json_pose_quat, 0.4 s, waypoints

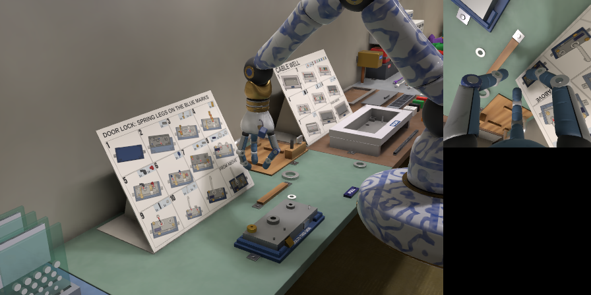R 510 4 920, 1 2 -100, 100 0 1, 36, tips 0 -26 146, 22 13 146, -23 13 147. Base. Camera 71 1113 1426, 41 -84 -36, -90 -43 -2
{"arm": {"position": [0.510, 0.004, 0.920], "rotation": [0.005, -0.706, -0.708, -0.011], "gripper": 0.036, "thumb": [0.000, -0.026, 0.146], "index": [0.022, 0.013, 0.146], "middle": [-0.023, 0.013, 0.147]}, "base": [0.000, 0.000, 0.000]}

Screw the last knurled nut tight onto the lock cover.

{"arm": {"position": [0.540, -0.081, 0.920], "rotation": [-0.002, -0.364, -0.931, -0.015], "index": [0.021, 0.012, 0.146]}}
